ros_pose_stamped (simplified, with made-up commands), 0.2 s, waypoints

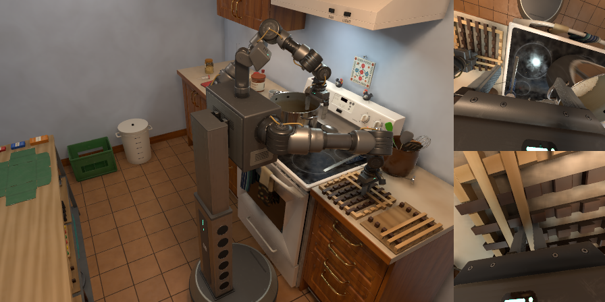R 571 -337 927, 1 0 -100, -100 2 -1, 15. L 454 -29 1272, 0 0 -100, 0 100 0, 110. Base. Camera -607 -1104 2000, 39 74 -55, 88 -47 -1
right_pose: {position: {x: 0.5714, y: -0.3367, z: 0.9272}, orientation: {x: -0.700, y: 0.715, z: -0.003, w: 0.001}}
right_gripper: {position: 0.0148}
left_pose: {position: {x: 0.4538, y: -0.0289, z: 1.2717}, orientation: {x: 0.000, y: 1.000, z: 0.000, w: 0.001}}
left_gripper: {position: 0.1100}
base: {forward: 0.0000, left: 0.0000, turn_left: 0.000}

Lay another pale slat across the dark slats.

right_pose: {position: {x: 0.5712, y: -0.3378, z: 0.9269}, orientation: {x: -0.700, y: 0.715, z: -0.003, w: 0.001}}
right_gripper: {position: 0.0268}
left_pose: {position: {x: 0.4568, y: -0.0302, z: 1.2713}, orientation: {x: 0.000, y: 1.000, z: 0.000, w: 0.000}}
base: {forward: 0.0001, left: 0.0000, turn_left: 0.000}
